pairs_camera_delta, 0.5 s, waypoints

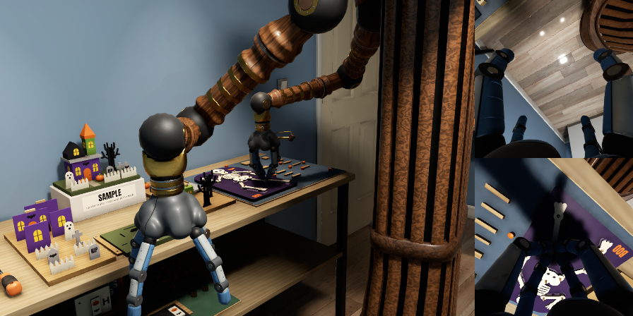R 113 60 1697, 8 95 31, -83 24 -51, 16, tips 0 -18 177, 17 0 177, 0 17 177, -17 0 177. L -117 234 818, 5 97 26, 53 -24 81, 195, tips 0 110 179, 110 0 179, 0 -110 179, -110 0 179. Base. Camera 559, -4 -97 -26

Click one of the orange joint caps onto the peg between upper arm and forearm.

R: position x=+22 y=-36 z=+63 rotation rx=-0.8 ry=+20.2 rz=+7.6 grip=-6 thumb thumb_x=+0 thumb_y=+1 thumb_z=+0 index index_x=-2 index_y=+0 index_z=+0 middle middle_x=+0 middle_y=-2 middle_z=+0 ring ring_x=+2 ring_y=+0 ring_z=+0 | L: position x=+0 y=+0 z=+0 | base forward=+0 left=+0 turn_left=+0.0
